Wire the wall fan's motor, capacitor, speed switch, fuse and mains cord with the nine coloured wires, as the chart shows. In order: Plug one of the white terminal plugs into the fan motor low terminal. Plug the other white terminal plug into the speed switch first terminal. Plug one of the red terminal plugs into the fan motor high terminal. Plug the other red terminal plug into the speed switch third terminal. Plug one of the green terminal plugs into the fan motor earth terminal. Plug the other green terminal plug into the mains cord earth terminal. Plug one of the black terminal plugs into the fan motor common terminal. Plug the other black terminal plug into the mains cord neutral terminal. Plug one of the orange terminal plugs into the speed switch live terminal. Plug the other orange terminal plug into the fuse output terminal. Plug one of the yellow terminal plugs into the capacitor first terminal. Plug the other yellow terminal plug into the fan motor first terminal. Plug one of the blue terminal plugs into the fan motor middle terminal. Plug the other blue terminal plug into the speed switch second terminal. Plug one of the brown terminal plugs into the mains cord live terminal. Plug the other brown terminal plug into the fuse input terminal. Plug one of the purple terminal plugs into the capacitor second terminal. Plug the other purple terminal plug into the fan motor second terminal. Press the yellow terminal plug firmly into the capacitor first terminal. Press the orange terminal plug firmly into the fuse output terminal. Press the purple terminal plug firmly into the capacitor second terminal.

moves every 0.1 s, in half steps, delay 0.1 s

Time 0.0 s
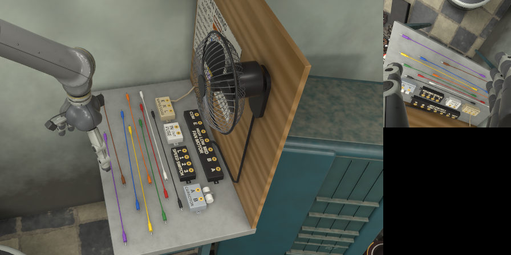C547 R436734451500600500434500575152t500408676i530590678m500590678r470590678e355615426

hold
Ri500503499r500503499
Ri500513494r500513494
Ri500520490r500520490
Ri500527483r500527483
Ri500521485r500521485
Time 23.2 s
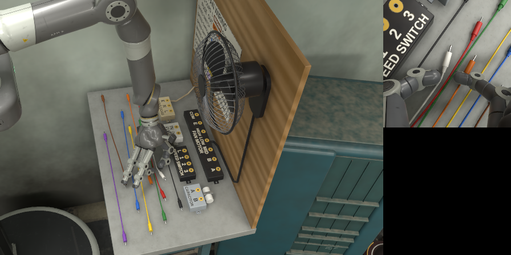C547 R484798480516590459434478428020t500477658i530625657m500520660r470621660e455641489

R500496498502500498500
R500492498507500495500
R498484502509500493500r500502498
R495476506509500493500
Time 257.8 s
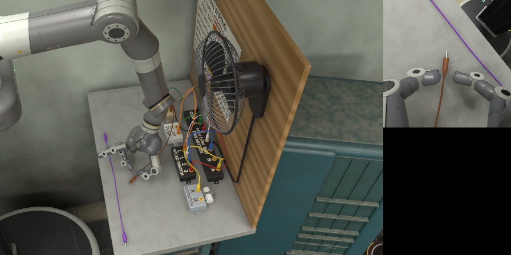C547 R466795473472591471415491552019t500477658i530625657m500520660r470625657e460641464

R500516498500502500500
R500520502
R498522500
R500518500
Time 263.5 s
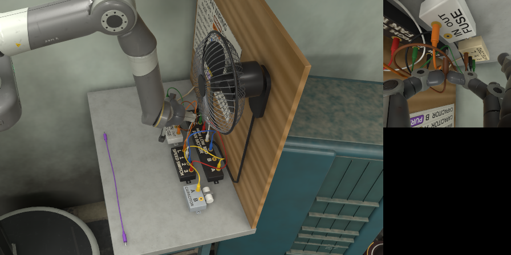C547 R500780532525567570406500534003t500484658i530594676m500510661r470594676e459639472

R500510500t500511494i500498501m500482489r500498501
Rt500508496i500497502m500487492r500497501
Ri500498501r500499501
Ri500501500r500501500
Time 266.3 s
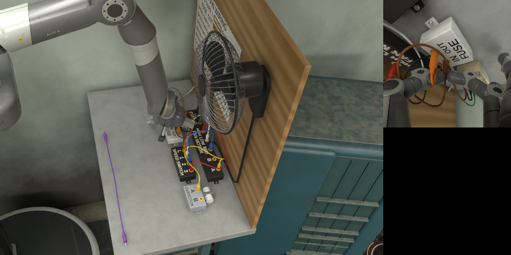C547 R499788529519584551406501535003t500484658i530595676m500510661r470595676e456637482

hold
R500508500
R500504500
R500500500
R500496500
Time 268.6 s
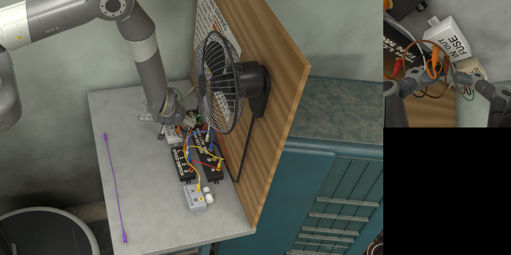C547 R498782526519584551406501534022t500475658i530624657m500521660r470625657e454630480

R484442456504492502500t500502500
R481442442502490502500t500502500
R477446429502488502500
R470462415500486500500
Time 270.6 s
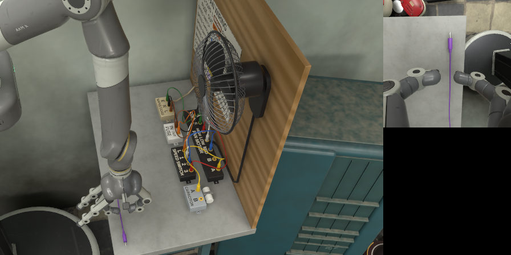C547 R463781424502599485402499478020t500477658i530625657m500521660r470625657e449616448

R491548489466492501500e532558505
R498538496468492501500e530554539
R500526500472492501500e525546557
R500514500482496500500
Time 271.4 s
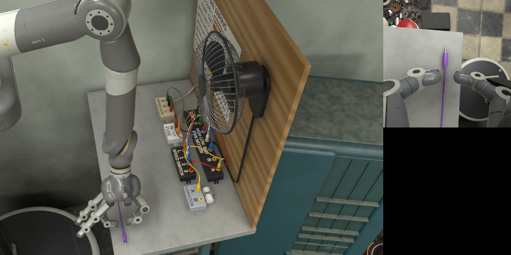C547 R461790421503592460404491473020t500477658i530625657m500521660r470625657e456628455

R500500502
R500500502
R500502504
hold
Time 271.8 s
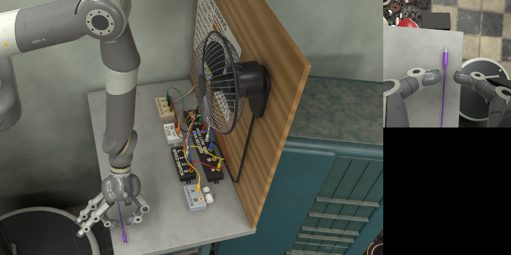C547 R461790422503592460404491473020t500477658i530625657m500521660r470625657e456628456

hold
hold
R501512492
R504526484
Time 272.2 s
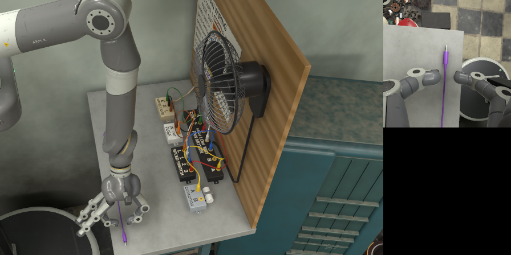C547 R461791421503592460404491473020t500477658i530625657m500521660r470625657e457629455

R504538482
R504540484
R501532492
R500518498
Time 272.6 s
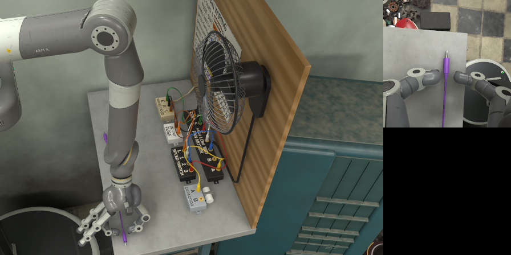C547 R462799418503592460404491474020t500478657i530625657m500521660r470625657e459637452

R498510502
hold
Rt500499503
R496506502t500498503
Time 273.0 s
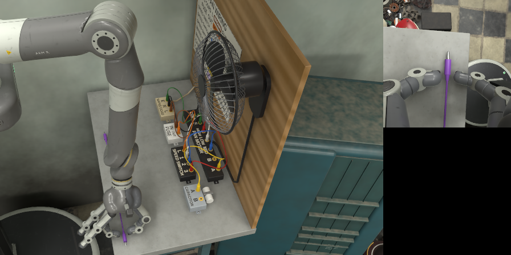C547 R463800418503592460404492474018t500479656i530625657m500521660r470625657e459638451

Rt500501503m500496500
Rt500502502m500495500
Rt500503502m500495500
Rm500495500
Rt500502502m500495500
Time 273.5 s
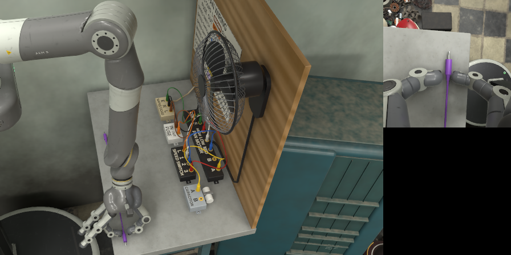C547 R463800418504592460404492473011t500481656i530625657m500516660r470625657e459637451

Rt500502502m500495500
Rt500503501m500495500
Rt500503501m500495500
Rt500499501m500499500
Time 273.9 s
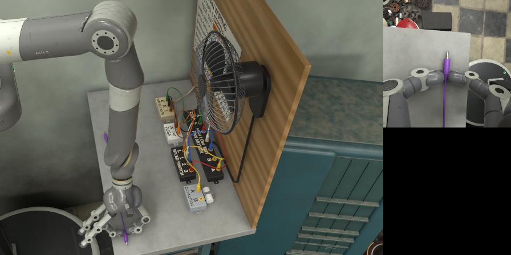C547 R463800418504592460404492473004t500483657i530625657m500511661r470625657e459637451

Rt500503498i500497503m500491494r500497503
Rt500509495i500493506m500483489r500494505
Rt500513493m500478485r500493506
R494506499i500492506r500492506
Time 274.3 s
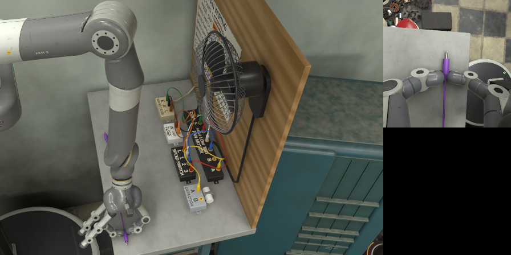C547 R463800418503592460404492473004t500483656i530620661m500510660r470621660e459637451

R494500499t500514493i500492506m500477485r500492506
R494492499i500492506r500492506
R498480500i500492505r500492505
R500472500t500511494i500492505m500482488r500492505
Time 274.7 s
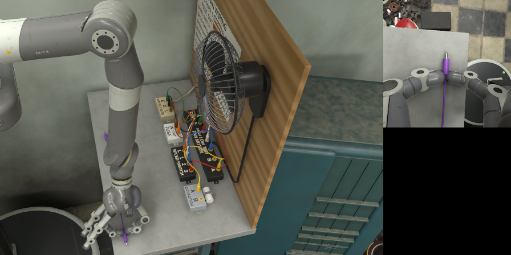C547 R462798418503592460404491473003t500483658i530611668m500510661r470611667e459635452

R500474500t500508496i500492505m500487492r500492505
R498482500t500506496i500492505m500489493r500492505
Ri500493504r500492504
R500498500i500497502r500493503
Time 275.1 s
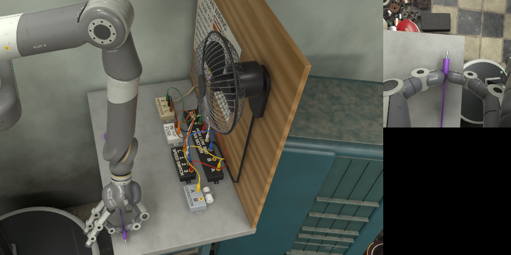C547 R462793418503592460404491473003t500483658i530601674m500510661r470602673e457631453

hold
Rr500496502
Ri500501499r500498501
hold
hold
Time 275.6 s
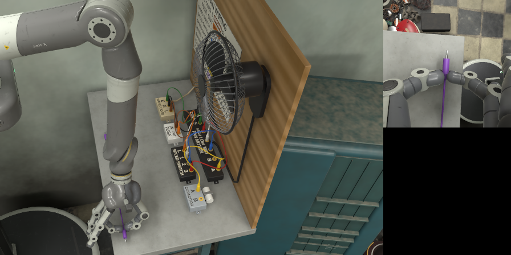C547 R462793418503592460404491473003t500483658i530600674m500510661r470595676e457631453

Rt500507496i500499500
R500500498
Ri500497501
Ri500496501
hold
R502494500508502499500
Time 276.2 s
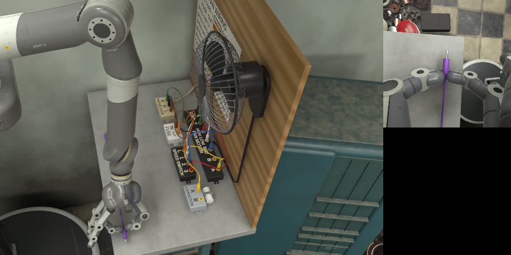C547 R462794418503592460404491473003t500483658i530596676m500510661r470595676e457632453

R504486500526506498500
R506480499536508499500i500500501m500488493
R508476497538508500500t500509495m500486491
R514470501538508500500t500510494m500484490
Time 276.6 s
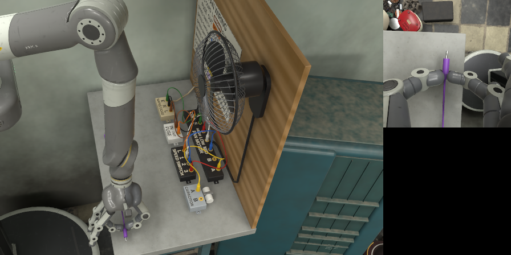C547 R463791418502598478403497477003t500483658i530596676m500510661r470595676e453624441

R516466505538510500500t500512493i500499500m500482488
R518460506538510500500t500513492m500480486
R518456504540510500500t500514491m500478484
R522454506542512502500
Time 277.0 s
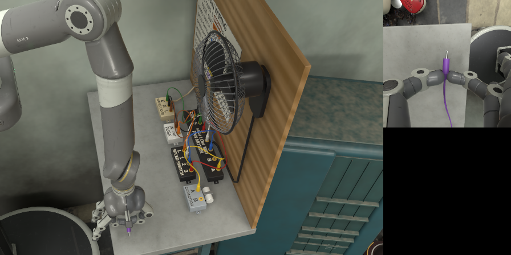C547 R467783420502600506401503484003t500483658i530594676m500510661r470595676e450619441

R523454508544512502500t500516491m500476484
R533456513548514503500
R544462518550518503500
R558470526550520503500
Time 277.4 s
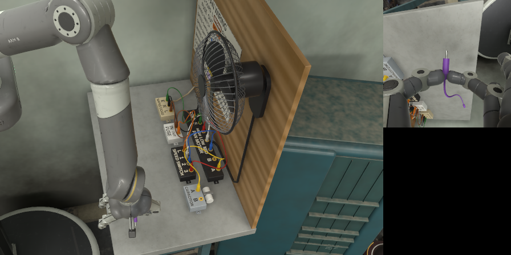C547 R473773423503592538400505496003t500484658i530595676m500510661r470595676e448620431

R575478537550522503500
R590484547546524502500
R599490554538524502500
R605492558530526501500
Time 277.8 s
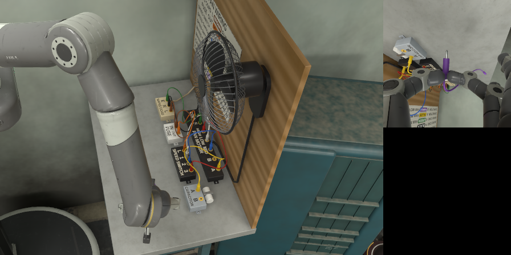C547 R490768433510575566401500514003t500484659i530595676m500510661r470595676e451632423

R607492562522526500500
R601494560512522499500
R589502555502520496500
R570518545498518496500e512514523
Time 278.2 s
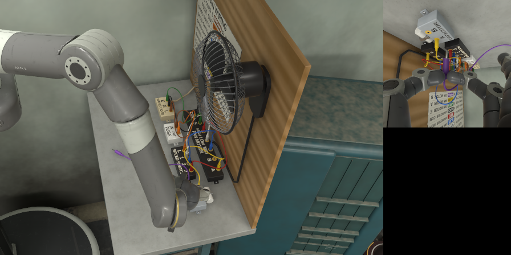C547 R513767445521566573405497530003t500484659i530595676m500510661r470595676e455639428

R545536532496516496500e511522515
R526550519496512496500
R511556511496506498500
R503550508
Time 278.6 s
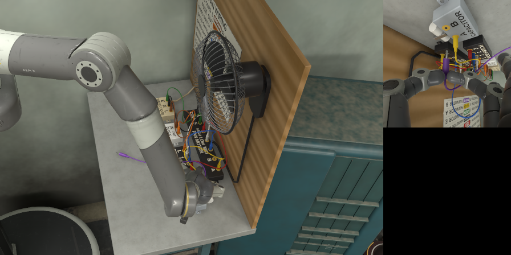C547 R522775451529567569408499539003t500484659i530595676m500510661r470595676e457646430

R502534504
R500518502t500514490i500499500m500478485r500499500
Rt500511493i500497501m500483490r500497501
Rt500508495m500488493
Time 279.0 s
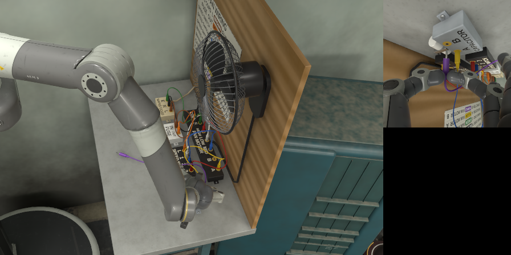C547 R522782452529567568408500539003t500484659i530594676m500510661r470594676e458650430

Ri500499501r500499500
Ri500501500r500501500
R502504502
R502512504
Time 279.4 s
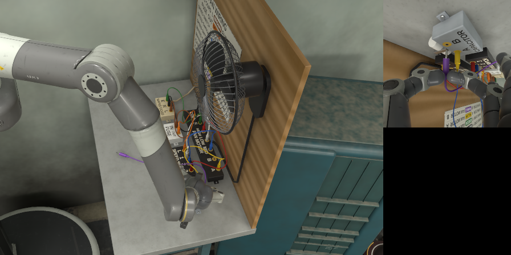C547 R522782452529567568408500540003t500484658i530593677m500510661r470593677e458651430

R500516504
R500514502
R500510500
R498508498
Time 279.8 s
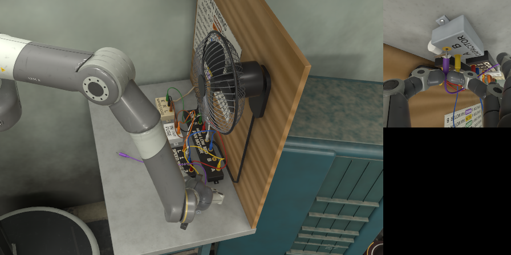C547 R523785453529567568408500539003t500484659i530593677m500510661r470594677e459653430

R498506496496500502500
R497504492490500503500t500509494i500501499m500487492r500501499
R495504487483500506500t500510493m500485490
R492504483479500510500t500512492m500482489
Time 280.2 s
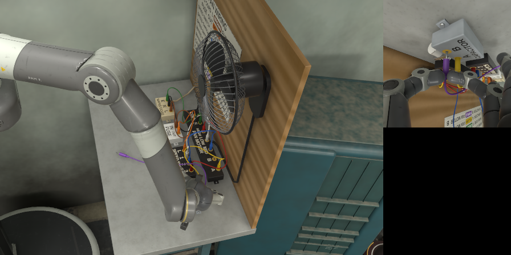C547 R522785452528571565408500539003t500484658i530593677m500510661r470594676e459651433

R493506487477500512500t500513491i500501500m500480487
R497510492475500512500t500514491m500478486
R498512498479500508500t500515490m500476484
R500512500
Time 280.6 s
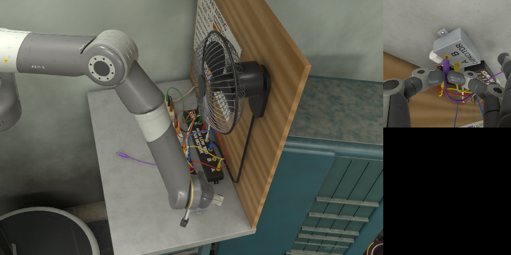C547 R521786450522582552408500539003t500484658i530595676m500510661r470594676e460646443

R498516498
R498520498
R500520502
R502518504m500475483
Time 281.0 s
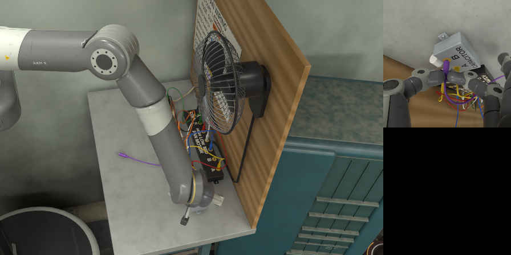C547 R521788449522584550408500540003t500484658i530595676m500510661r470594676e461647443

hold
hold
R500508504
R500504504
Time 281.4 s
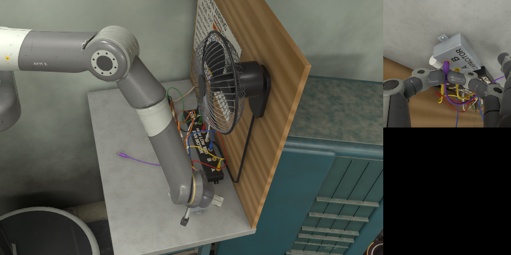C547 R521788450522584550408500540003t500484658i530595676m500510661r470594676e461647444

R500500504
R502498504
R502496502
hold
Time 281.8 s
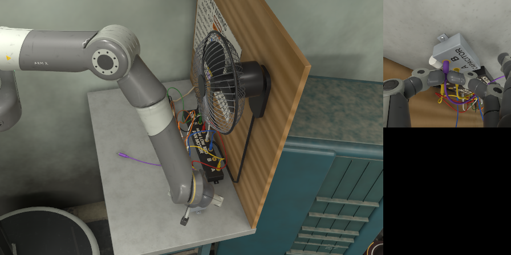C547 R521788450522584550408500540003t500484658i530595676m500510661r470594676e461647444

hold
Rt500508495m500486492
Rt500500499m500499500
Rt500498500m500501500
R502498502t500497500m500503500
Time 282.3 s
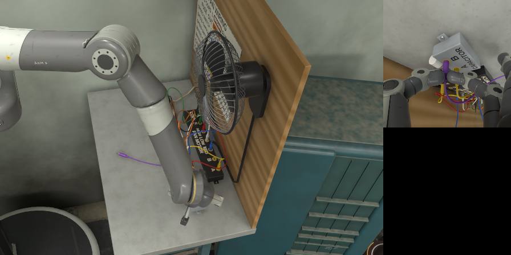C547 R521788450522584550408500540004t500483658i530595676m500510662r470594676e461647444

Rt500496500m500504500
Rt500492500i500509496m500510499r500509496
Rt500495500i500519490r500516492
Rt500498500i500519489m500506499r500517491
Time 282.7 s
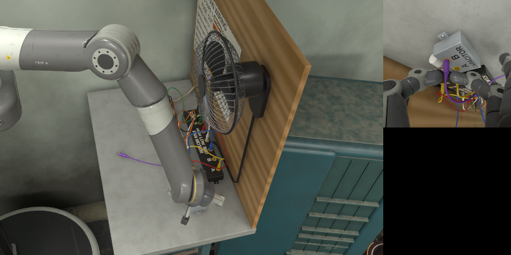C547 R521788450522584550408500540018t500477658i530604672m500518661r470603672e461647444

Ri500514490r500516489
Ri500510492r500514489
R498496498i500510492r500511491
R496490496
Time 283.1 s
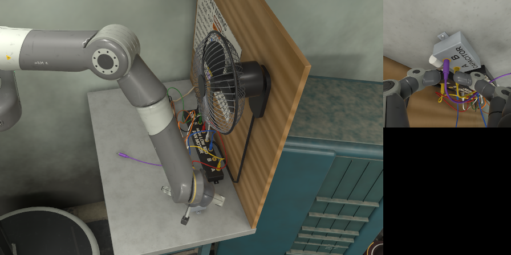C547 R521787450522584550408500540020t500477658i530620661m500520660r470621660e461646444

R495480489r500504497
R492468483i500501499
R481456488
R470450499
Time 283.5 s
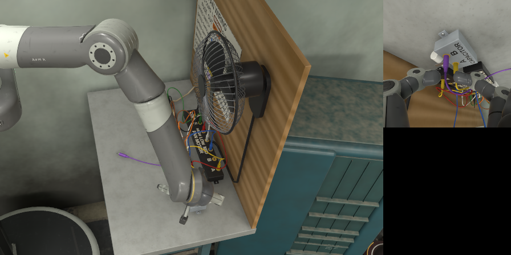C547 R519780447522584550408500540020t500477658i530623658m500521660r470625657e459640443

R456448516500498500500i500502498
R444448537500494502500
R433456552498482502500
R424468563496468502500
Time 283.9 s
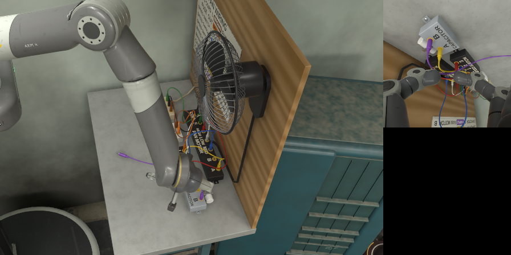C547 R507770454519584550406501534020t500477658i530623659m500521660r470625657e454625447

R417486568494456501500
R413502574494448501500
R411512574494444503500
R413514572494442503500e498492544
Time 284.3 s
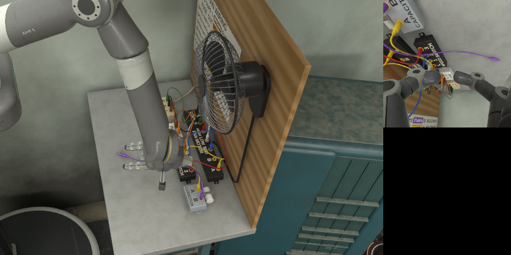C547 R487769470500587550400502498020t500477658i530623659m500521660r470625657e452619456

R417516570492440501500
R419516569492440501500
R423518567492440503500
R432524558492440503500
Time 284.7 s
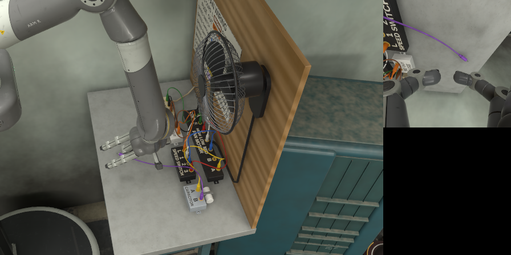C547 R469772484480590539411500454020t500477658i530623659m500521660r470625657e451618468

R443534549492440501500
R458544538492442501500
R471552527492444501500
R482556520492446501500
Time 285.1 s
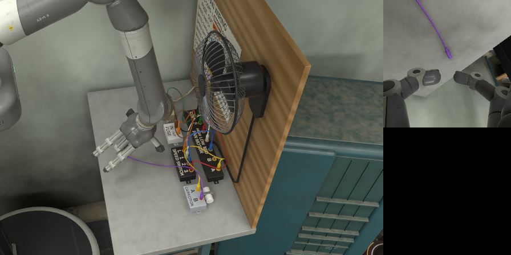C547 R459782493465591521440496420020t500477658i530623659m500521660r470625657e451625484

R487550515492452501500
R491536511494460499500
R495518506496472498500
R500506502
